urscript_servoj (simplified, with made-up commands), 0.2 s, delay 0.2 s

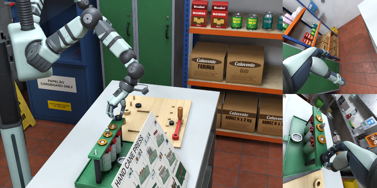R joints 134 16 -39 93 23 -65 111, 310 -535 161, -1 -1 -100, -99 -13 1, 20, tips 7 22 104, 20 56 105, 5 54 104, -8 36 47. L joints 151 54 44 119 60 0 -31, 490 277 246, 0 0 -100, -100 0 0, 81, tips 13 10 103, 18 -89 104, 3 -89 105, -11 -90 102. Torso joints 786. Base. Camera -88 -1901 1013, 31 83 -47, 93 -36 -3
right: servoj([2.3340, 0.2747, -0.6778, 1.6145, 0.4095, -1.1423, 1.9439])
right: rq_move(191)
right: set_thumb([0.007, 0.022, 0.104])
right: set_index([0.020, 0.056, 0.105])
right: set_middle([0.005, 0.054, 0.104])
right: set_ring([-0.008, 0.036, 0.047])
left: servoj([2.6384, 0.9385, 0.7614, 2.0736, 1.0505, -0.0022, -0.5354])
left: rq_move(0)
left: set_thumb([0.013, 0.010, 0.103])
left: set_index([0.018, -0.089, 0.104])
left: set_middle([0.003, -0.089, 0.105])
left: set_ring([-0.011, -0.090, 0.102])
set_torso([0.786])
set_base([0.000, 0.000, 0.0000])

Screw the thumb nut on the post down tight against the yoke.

right: servoj([2.3203, 0.3167, -0.6721, 1.5502, 0.4333, -1.2168, 1.9943])
right: rq_move(236)
right: set_thumb([0.015, 0.027, 0.103])
right: set_index([0.019, 0.054, 0.104])
right: set_middle([0.005, 0.056, 0.104])
right: set_ring([-0.008, 0.036, 0.048])
left: servoj([2.6366, 0.9346, 0.7625, 2.0735, 1.0504, -0.0023, -0.5324])
set_base([0.000, 0.000, -0.0001])
